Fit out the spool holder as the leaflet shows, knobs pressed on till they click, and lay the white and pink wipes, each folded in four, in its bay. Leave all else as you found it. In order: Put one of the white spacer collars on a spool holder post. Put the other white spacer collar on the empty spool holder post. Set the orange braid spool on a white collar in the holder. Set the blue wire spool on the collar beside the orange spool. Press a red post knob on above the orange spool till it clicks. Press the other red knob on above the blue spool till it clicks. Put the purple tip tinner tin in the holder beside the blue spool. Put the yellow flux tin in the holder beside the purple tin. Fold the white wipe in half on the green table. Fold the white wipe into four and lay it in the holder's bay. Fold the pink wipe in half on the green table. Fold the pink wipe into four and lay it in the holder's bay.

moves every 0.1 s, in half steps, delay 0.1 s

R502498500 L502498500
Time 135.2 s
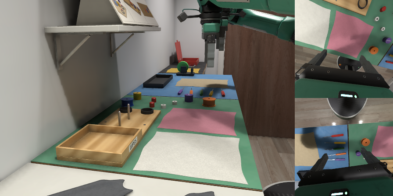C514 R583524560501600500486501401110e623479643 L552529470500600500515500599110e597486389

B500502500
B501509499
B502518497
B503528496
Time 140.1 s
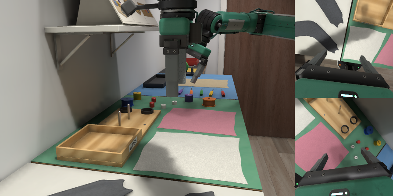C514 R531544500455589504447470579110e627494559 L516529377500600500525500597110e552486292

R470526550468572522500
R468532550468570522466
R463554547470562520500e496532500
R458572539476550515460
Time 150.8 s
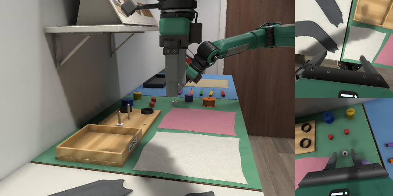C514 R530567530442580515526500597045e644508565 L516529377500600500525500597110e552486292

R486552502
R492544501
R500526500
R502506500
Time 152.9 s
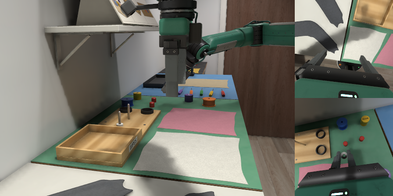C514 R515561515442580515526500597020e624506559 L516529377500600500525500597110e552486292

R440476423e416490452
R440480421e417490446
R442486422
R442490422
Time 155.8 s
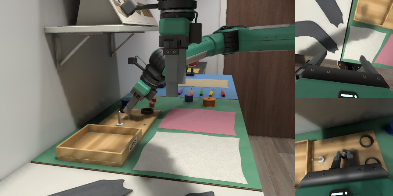C514 R481572474442580515526500597020e583512526 L516529377500600500525500597110e552485292

hold
R502498500
hold
hold
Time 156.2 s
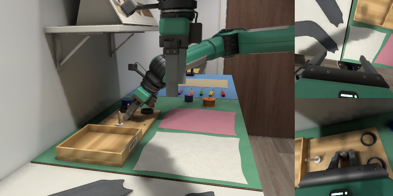C514 R482576474442580516526500597031e583514526 L516529377500600500525500597110e552485292

hold
R520480498
R542462499500498500510e515478522
R564454514500496500500e534472544
R581458534500494500521e552474562
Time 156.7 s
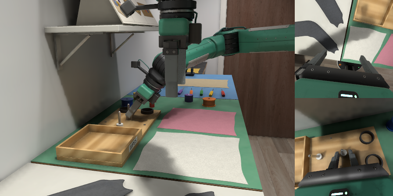C514 R485572473442580515525500597032e585511528 L516529377501600500525500597110e552485292

R585468550500494500500
R586478560500492500511
R584480564500492500500
R586484562500492500508
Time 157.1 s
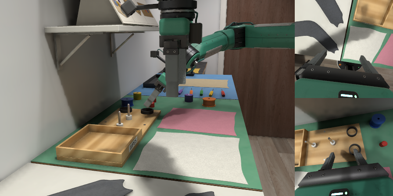C514 R503565483441580513520500598064e599507543 L516529377501600500525500597110e552486292

R586486562500492498500e594492563
R588490562500492498505e599490554 Le498498502
R588494560500490500500e603496550
R590498557500490500500e608502545
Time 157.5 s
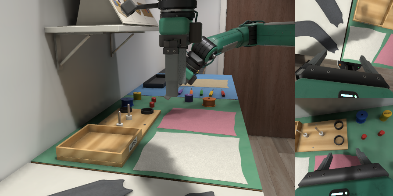C514 R521562496440580509514500599077e619505557 L516529377500600500524500597110e552485292

R590500557500492500500e611500537
R589506555500492500500
R589506554500492500500
R591508551500492498503
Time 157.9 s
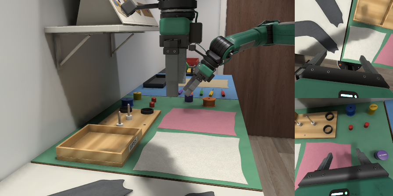C514 R540562509439579505507500600077e645505565 L516529377500600500525500597110e552485292

R591510551500492498500
R587510550500492500500
R572508542500494500500
R554504530500496500500
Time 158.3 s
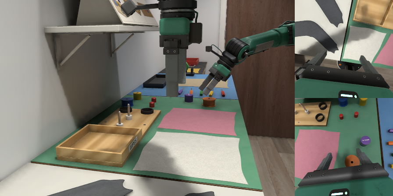C514 R559564520440580501501500600080e672506567 L516529377500600500525500597110e552485292

R528502515
R509500505
hold
hold
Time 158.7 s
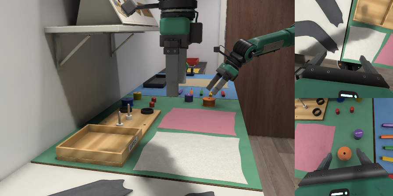C514 R566565525440580499499500600080e682506565 L516529377500600500524500597110e552485292

hold
hold
hold
R501498496
hold
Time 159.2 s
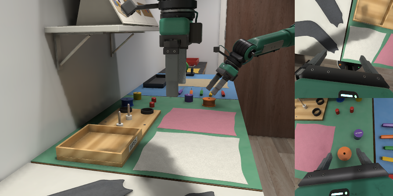C514 R566565525440580500500500600080e682506566 L516529377500600500525500597110e552485292

hold
hold
R492520499
R484542498
R486552498
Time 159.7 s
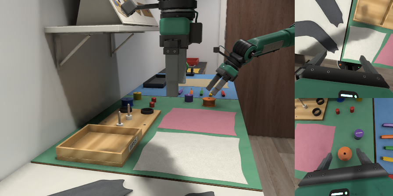C514 R566567524440580500500500600080e681506566 L516529377500600500525500597110e552485292

R494546497
R500526498
hold
hold
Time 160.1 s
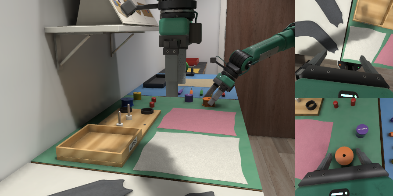C514 R563577524440580500499500600080e676508566 L516529377500600500525500597110e552485292

R502496500500500500460
R502498500500500500460
R502498498500500500460
R502498498500500500460
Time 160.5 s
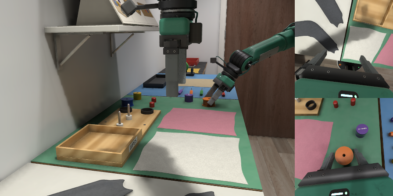C514 R564577524440580500499500600055e677508566 L516529377500600500525500597110e552485292

R502498498500500500490
R502498500500500500490
R502498500500500500490
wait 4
R500476496
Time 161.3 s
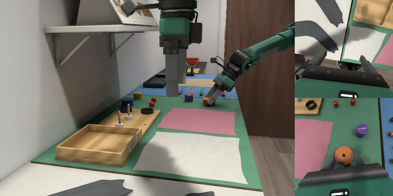C514 R564577524440580499499500600053e677508566 L516529377500600500525500597110e552485292

R495452493
R477438477500502500500
R455436461500504500500
R435452446502506500500e396492505 Le500500502
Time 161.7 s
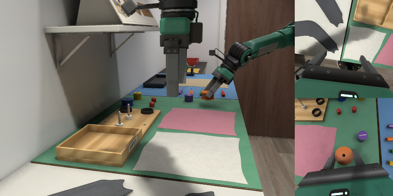C514 R560567521440580500501501600053e675507567 L517529377500600500524500597110e552485292

R426468437502508500500e375488499
R421474433500510500500e368488490
R423476433500508502500e373492481
R423478433500508502500e376490473 Le496508502
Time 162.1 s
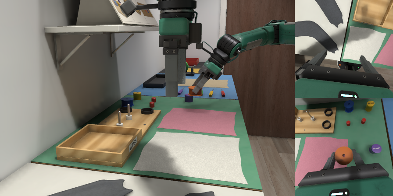C514 R543560508440580504507500600053e650505566 L516529377500600500525500597110e552485292

R423480435500508500500e377490463
R421478435500508500500e384490458
R421480433500508502500e387490449
R423484433500506502500
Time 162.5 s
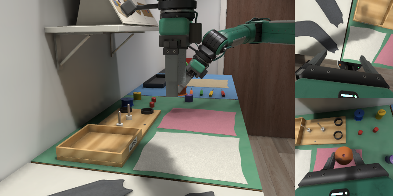C514 R526556493441580508513500599053e624503559 L516529377500600500525500597110e552486292

R423486433500506500500
R421488433500506500500
R421490433500506502500e411496430
R421492433500506502500e416494426
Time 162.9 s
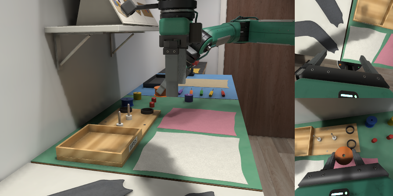C514 R508554479441580511518500598053e603501546 L516529377500600500525500597110e552486292

R421494433500506502500e424498425
R421494433500506500500
R421492435500506500500
R424494437500504502500
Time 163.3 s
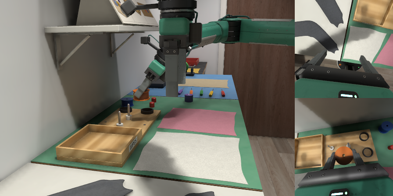C514 R491553464442580514522499597053e586500529 L516529377500600500525500597110e552486292

R428498440498504502500
R448508456
R469516474500502502500
R487518492
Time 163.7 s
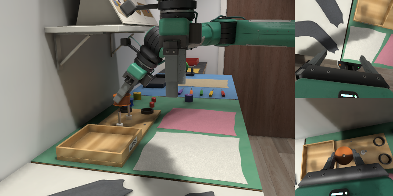C514 R477554452442580515525500597053e575502512 L516529377500600500525500597110e552486292

R498516500
R502510502
hold
hold
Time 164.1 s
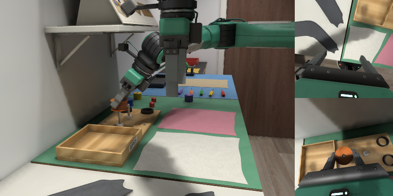C514 R476558451442580515525500597053e573504510 L516529377500600500525500597110e552486292

hold
hold
hold
R505498505
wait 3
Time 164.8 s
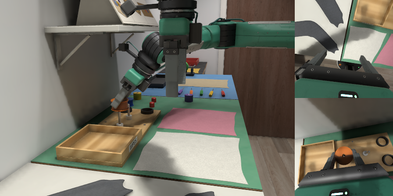C514 R476558452442580515525500597053e574504510 L516529377500600500525500597110e552486292

R500506500
R498516500
R498532500
R500542500
R502548502e495522491
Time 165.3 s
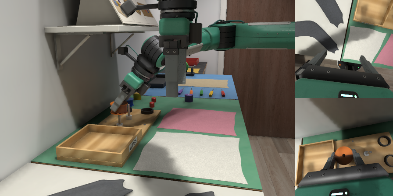C514 R476561452442580515525500597053e573507510 L516529377500600500525500597110e552486292

R502540502500500500513
R502520502
hold
hold
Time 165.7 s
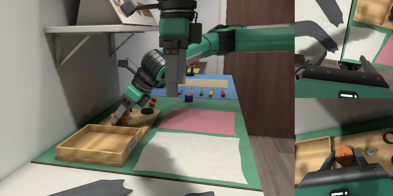C514 R476570452442580516525499597066e573510509 L516529377500600500525500597110e552486292

hold
hold
R522478499
R541458505498500500504
R547456541
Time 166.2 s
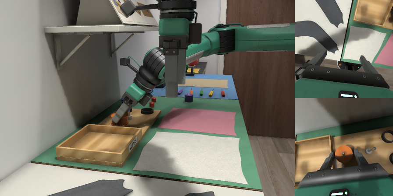C514 R478567451442580515525500597066e573509510 L516529377501600500525500597110e552486292

R544468579500500500506
R537480602
R528488609500500500503e553488574
R518492613
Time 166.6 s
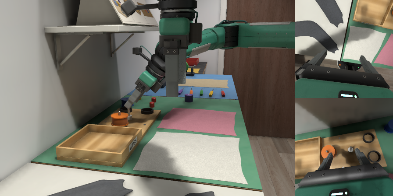C514 R487561469442580515525500597078e582506525 L516529377500600500525500597110e552486292

R512494611
R504500612
R496504613
R487506610e534508532
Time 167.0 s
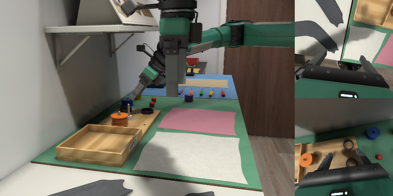C514 R488561493442580515525500597078e594505539 L516529377500600500524500597110e552486292

R481508611500500502503e523506523
R477508610e518506516
R477510606
R480508587
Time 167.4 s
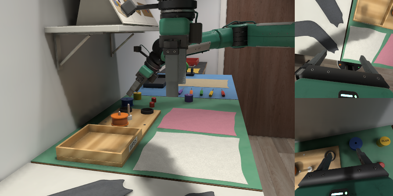C514 R483563517442580515525500597081e601506545 L516529377500600500524500597110e552486292

R486506566500502500500
R492500535
R499498510
hold
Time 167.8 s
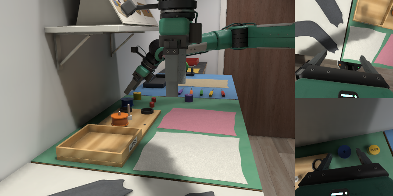C514 R480565529442580515526500597081e602508546 L516529377500600500525500597110e552485292

hold
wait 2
R502498498
R501498496
hold
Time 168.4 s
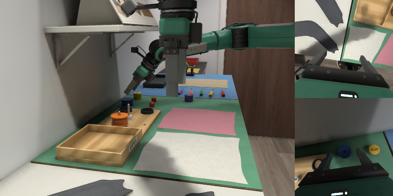C514 R480565529442580515526500597081e602508546 L516529377500600500525500597110e552485292

hold
hold
R486520504
R472544505
R476558505
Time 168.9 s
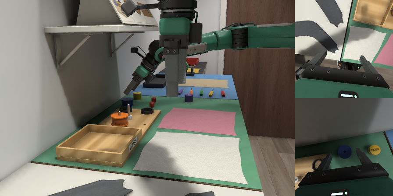C514 R478568529442580515526500597081e599511543 L516529377500600500525500597110e552485292

R488550501
R498528500
R502506500
hold
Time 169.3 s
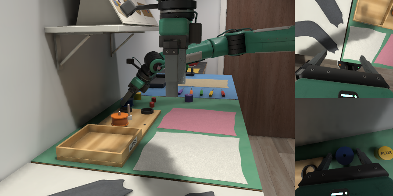C514 R475577529442580515526500597081e597514541 L516529377500600500525500597110e552485292

R502498500500500500460
R502500500500500500460
R502498500500500500460
R502498500500500500460
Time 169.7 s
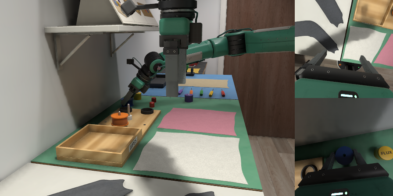C514 R476577529442580515526500597053e598514541 L516529377500600500525500597110e552485292

R502498500500500500490
R502498500500500500490
R502498500500500500490
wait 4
R516476496
R529454488
R538434467e521464520
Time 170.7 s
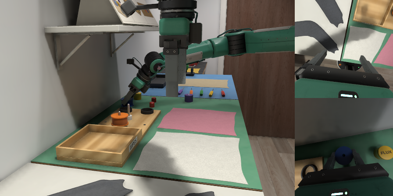C514 R477576529442580515526500597053e598514542 L516529377501600500525500597110e552485292

R542430445
R539436423
R531448408
R524460398
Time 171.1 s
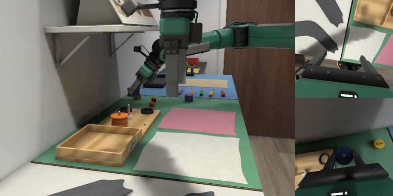C514 R484562519442580515526500597053e603506546 L516529377500600500525500597110e552486292

R517464393
R503470393e455480459
R491476392
R481484396
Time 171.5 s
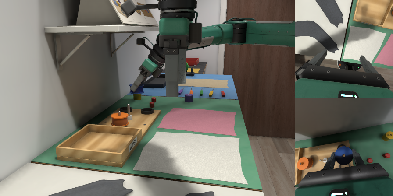C514 R487555496442580515526500597053e596502541 L516529377500600500525500597110e552486292

R474492402
R479506426
R488516455
R496520482
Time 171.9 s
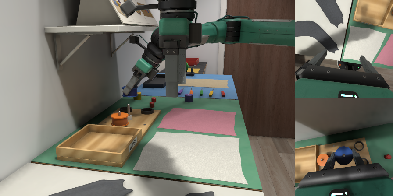C514 R482553476442580515526500597053e585501529 L516529377501600500525500597110e552486292

R500516496
R502508502
hold
hold
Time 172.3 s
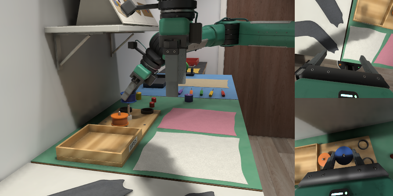C514 R482557473442580515526500597053e584503527 L516529377500600500525500597110e552486292

hold
hold
R502498502
R502498504
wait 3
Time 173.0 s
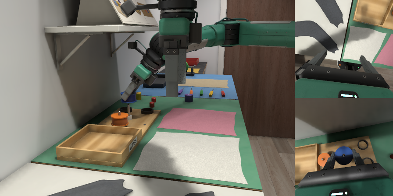C514 R482557474442580515526500597053e584503527 L516529377500600500524500597110e552486292

R500508500
R500520498
R500534498
R502544500e493516493
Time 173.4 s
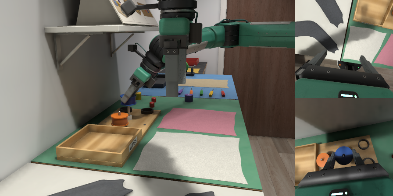C514 R481560473442580515526500597053e584505527 L516529377500600500525500597110e552486292

R502546502e493518491
R502540502500500500513
R502526500
hold
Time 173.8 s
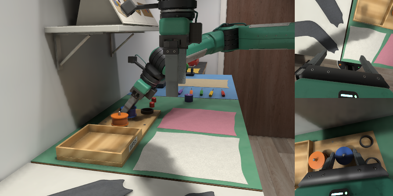C514 R481570474442580515526500597066e583508526 L516529377500600500525500597110e552485292

hold
hold
hold
R522478499
R541458505500500500491
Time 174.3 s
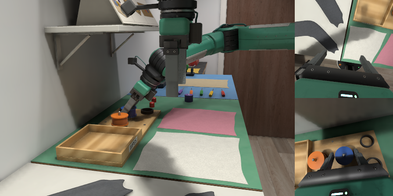C514 R482570473442580515526500597066e583509526 L516529377500600500525500597110e552485292

R545454539
R541464574500500500489
R536480598
R531490605500500500497e564494561
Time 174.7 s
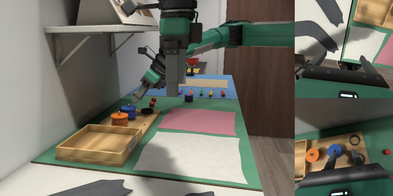C514 R490562484442580515526500597049e591505535 L516529377500600500525500597110e552485292

R533500605e563496555
R539506602e569502554
R544514599e566512548
R544518595e568512546
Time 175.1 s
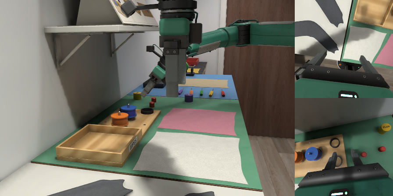C514 R499563509442580515526500597046e609505551 L516529377500600500524500597110e552486292

R540518578e557508535
R531514557e541506523
R516506530
hold
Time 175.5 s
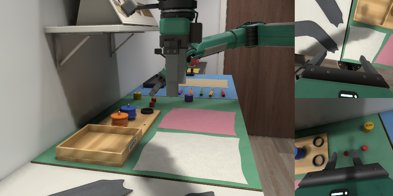C514 R505566522442580515526500597046e618506556 L516529377500600500524500597110e552486292

hold
R502498498
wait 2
R502498498
hold
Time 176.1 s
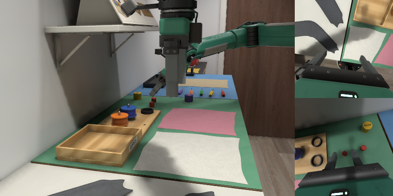C514 R505567522442580515526500597046e619506557 L516529377500600500525500597110e552486292

hold
hold
R492522501
R484544502
R486554502
